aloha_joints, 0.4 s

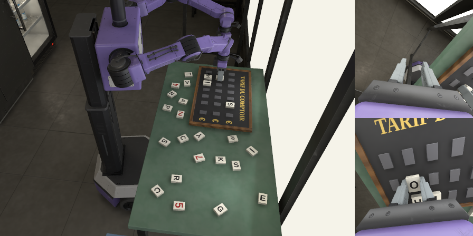R joints 102 -18 44 50 -24 -75 -95, 544 93 854, 0 0 -100, -21 -98 0, 32. L joints 101 47 63 77 76 87 12, 588 324 883, 0 0 -100, 20 -98 0, 41. Torso joints 741. Base. Camera 236 -1225 1896, 4 70 -72, 100 -5 1
[1.758, 0.818, 1.095, 1.338, 1.334, 1.515, 0.215, 0.44, 1.783, -0.312, 0.775, 0.875, -0.421, -1.314, -1.657, 0.34, 0.741, 0.000, 0.000, 0.000]

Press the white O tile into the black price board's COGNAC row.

[1.750, 0.807, 1.097, 1.317, 1.340, 1.516, 0.205, 0.44, 1.724, -0.334, 0.755, 0.814, -0.431, -1.307, -1.678, 0.00, 0.740, 0.000, 0.000, 0.000]
